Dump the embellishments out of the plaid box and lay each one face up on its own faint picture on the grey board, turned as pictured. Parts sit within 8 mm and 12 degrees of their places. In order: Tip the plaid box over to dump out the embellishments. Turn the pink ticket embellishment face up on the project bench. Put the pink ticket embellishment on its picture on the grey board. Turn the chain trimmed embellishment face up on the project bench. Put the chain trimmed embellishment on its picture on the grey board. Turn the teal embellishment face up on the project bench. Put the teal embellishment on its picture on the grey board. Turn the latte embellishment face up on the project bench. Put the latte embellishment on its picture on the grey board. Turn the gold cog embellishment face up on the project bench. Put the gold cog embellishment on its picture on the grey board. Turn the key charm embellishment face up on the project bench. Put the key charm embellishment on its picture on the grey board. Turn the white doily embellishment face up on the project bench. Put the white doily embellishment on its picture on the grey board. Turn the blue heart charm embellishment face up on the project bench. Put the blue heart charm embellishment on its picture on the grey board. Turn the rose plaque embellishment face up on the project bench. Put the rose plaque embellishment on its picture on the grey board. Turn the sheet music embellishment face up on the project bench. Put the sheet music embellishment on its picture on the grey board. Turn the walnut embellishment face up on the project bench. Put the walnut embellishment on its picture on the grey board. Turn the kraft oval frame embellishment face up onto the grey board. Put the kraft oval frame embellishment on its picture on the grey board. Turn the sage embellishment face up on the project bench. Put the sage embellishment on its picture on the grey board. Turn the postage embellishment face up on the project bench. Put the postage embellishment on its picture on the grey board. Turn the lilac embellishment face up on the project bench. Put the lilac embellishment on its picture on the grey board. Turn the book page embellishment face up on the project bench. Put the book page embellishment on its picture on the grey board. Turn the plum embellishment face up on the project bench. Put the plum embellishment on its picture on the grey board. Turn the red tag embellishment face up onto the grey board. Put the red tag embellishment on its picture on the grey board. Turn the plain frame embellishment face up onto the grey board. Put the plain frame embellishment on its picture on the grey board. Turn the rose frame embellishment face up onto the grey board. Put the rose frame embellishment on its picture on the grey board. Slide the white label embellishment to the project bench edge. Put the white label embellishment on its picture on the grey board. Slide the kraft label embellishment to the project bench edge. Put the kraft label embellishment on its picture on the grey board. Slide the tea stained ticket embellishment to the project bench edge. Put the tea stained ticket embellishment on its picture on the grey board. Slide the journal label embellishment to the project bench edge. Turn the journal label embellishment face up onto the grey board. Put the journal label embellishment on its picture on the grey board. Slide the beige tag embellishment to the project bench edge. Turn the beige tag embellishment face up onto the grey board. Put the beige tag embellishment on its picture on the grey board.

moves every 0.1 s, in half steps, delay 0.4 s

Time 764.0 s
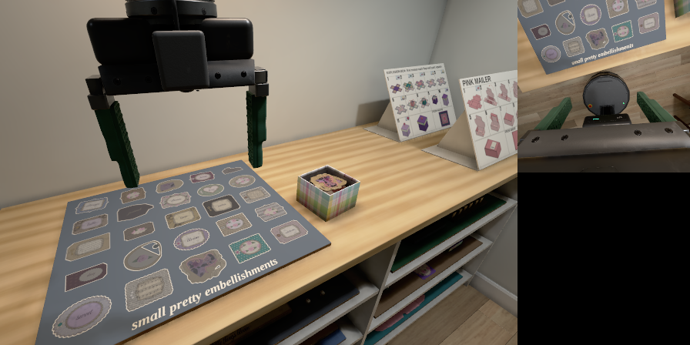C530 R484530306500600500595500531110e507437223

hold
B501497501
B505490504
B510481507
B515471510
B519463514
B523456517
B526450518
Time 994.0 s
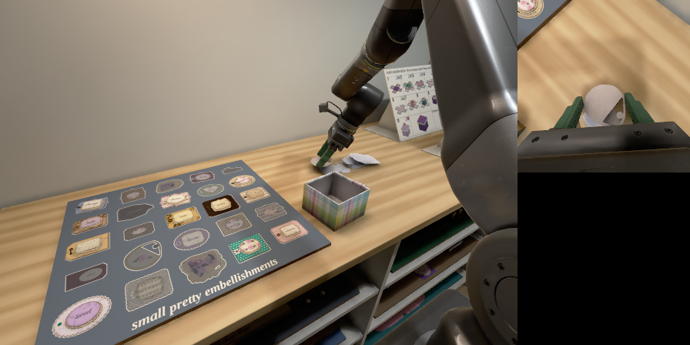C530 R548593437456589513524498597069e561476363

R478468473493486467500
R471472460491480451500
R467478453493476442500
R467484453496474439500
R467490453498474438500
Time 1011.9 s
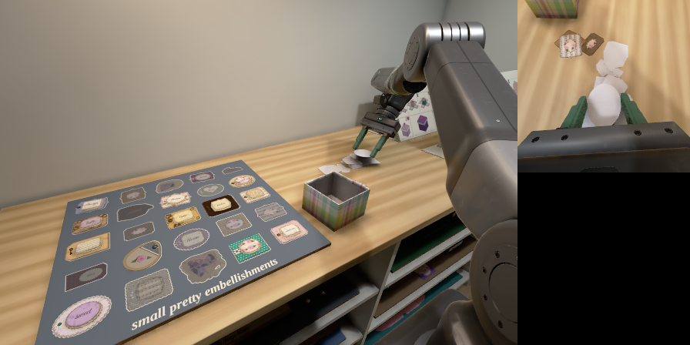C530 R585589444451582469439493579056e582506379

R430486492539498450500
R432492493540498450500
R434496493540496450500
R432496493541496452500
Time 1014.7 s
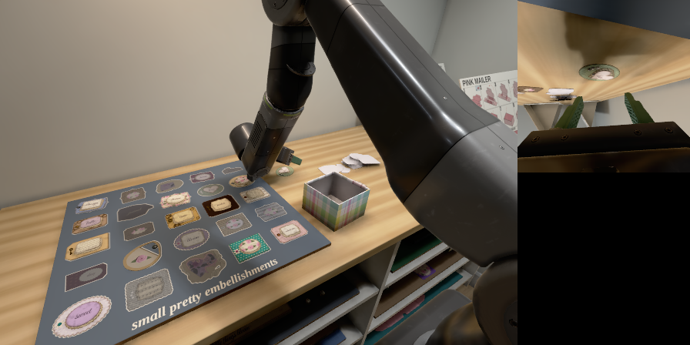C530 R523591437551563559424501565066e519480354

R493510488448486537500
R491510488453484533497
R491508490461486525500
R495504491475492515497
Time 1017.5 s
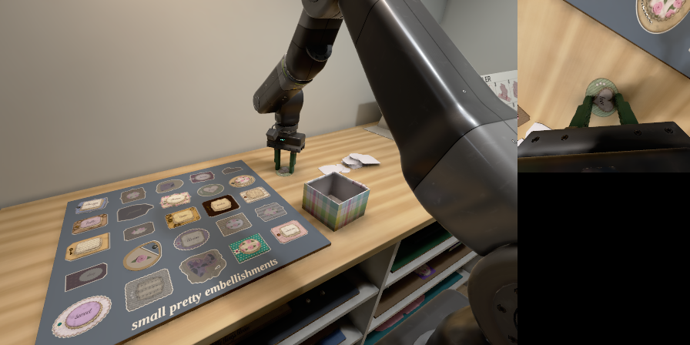C530 R519600432500600500412500547039e530482361

R501474498
R501472498
R499482498
R499492498
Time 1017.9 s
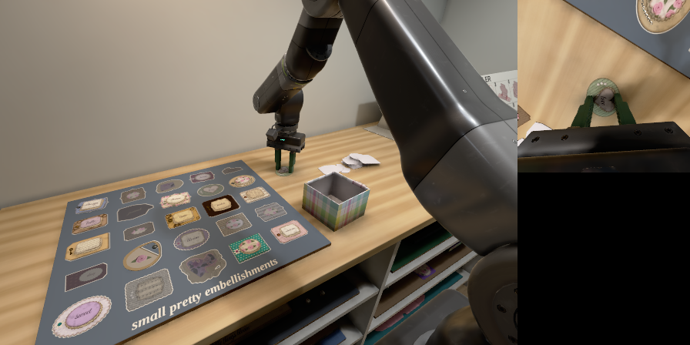C530 R519599432500600500412500547035e530481361

hold
hold
hold
hold
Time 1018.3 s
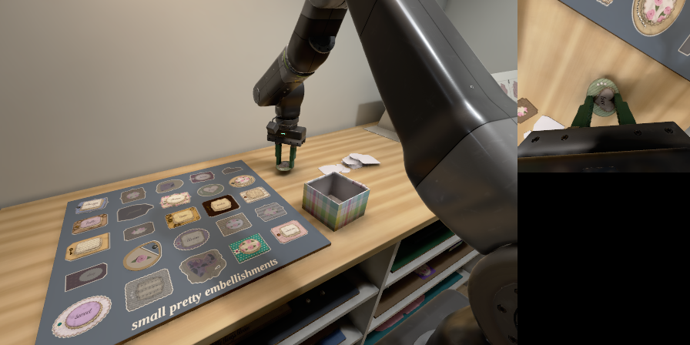C530 R519594432500600500412500547035e531479359

hold
R502500499
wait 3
R487488491500504500500
R470476481500510500500
R439474465500520500500
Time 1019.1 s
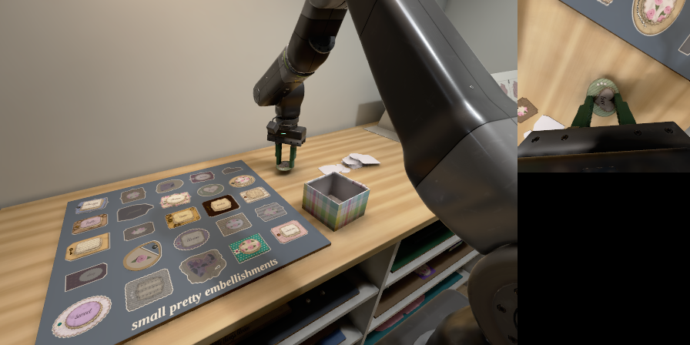C530 R519595432500600500412500547035e531479359

R410480450500528500500
R391484440500534500500
R385488435500538500500
R385494433500538500500
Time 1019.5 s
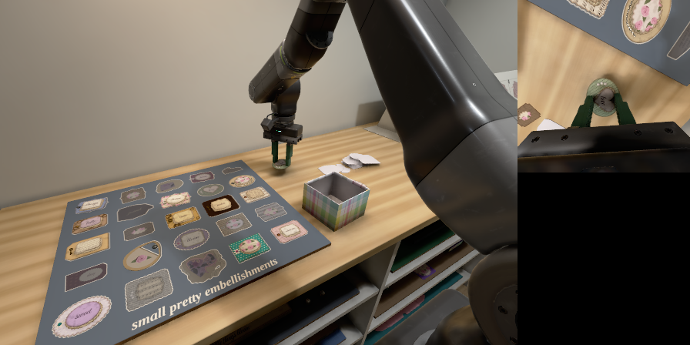C530 R514591430500600500415500552035e530478357

R385498433500538500500
R388506437500536500500
R395516441501534502500
R429530459499524502500
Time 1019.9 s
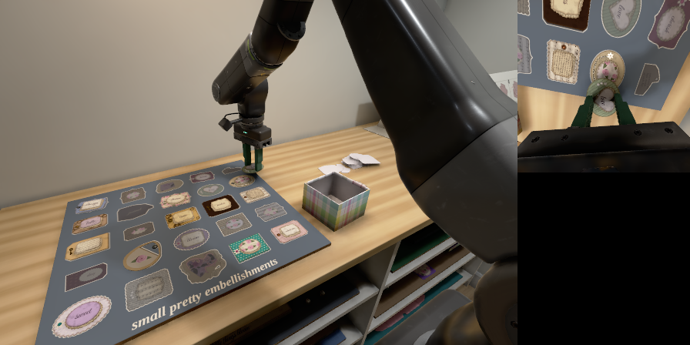C530 R487589415500600500434500575035e515474346

R465540478498512501500
R488532493500506500500
R497516497501502502508
R504504499
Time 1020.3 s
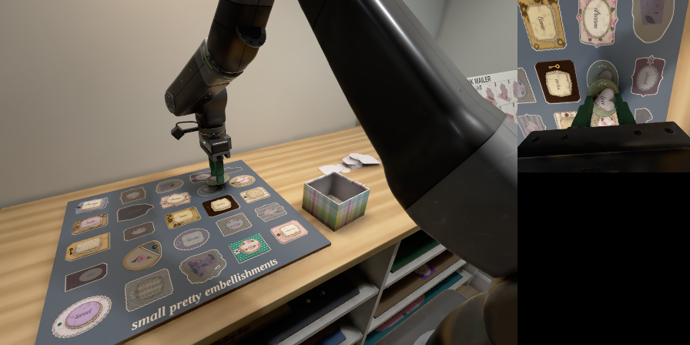C530 R465593402500600500454500589035e504477340

hold
hold
hold
hold
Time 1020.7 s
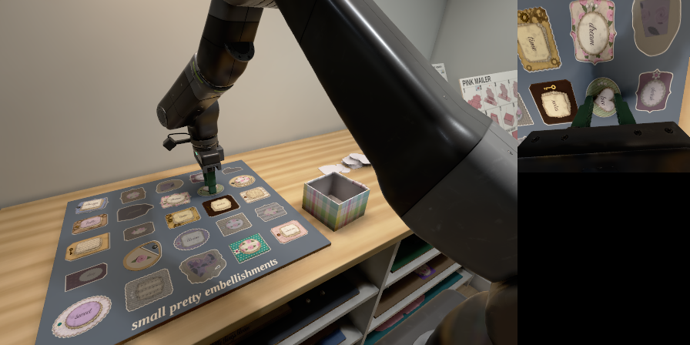C530 R463597401500600500457500590040e502480340

hold
hold
R502498499
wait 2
R511482503
R527468507499500502522
R561460519496502509500
R595462531495506512500
R616470537493508514500
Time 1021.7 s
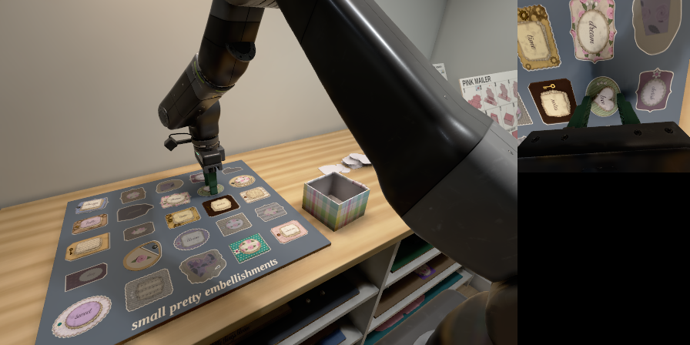C530 R464597402500600500456500590043e502480341

R622480540494506516500
R625486543494506518500
R627490541494506516500
R627492541494506516500
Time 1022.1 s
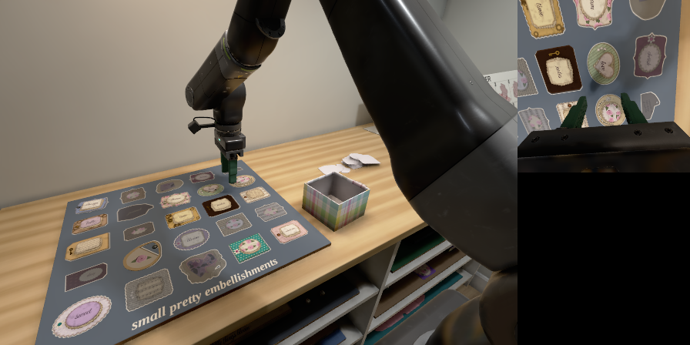C530 R483589408491600496460500592065e516472344

R625492541494506516500
R625492541494506516500
R625492541496506516500
R625492541496508518500
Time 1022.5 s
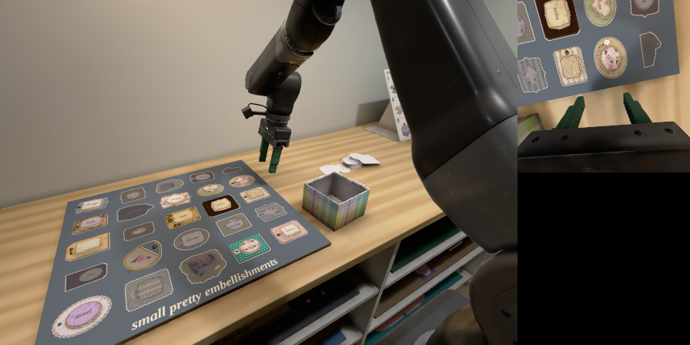C530 R507587417480598493464499593065e530469349

R624492539496508518500
R624492539496506516500
R622494540496506516500
R623496542496506518500
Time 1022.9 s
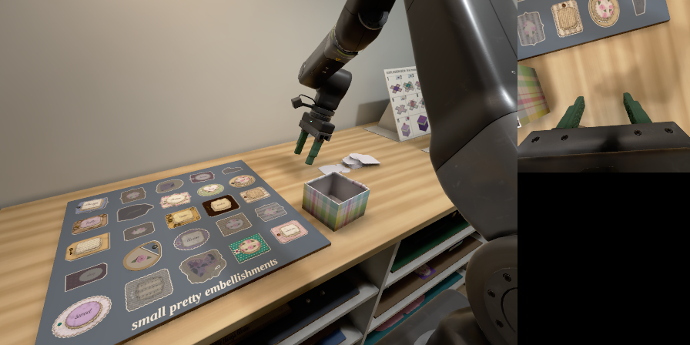C530 R535585426466594491468498595065e548471358

R622500540496506518500
R617508537496506516500
R606516534498506515500
R572524522499504511500
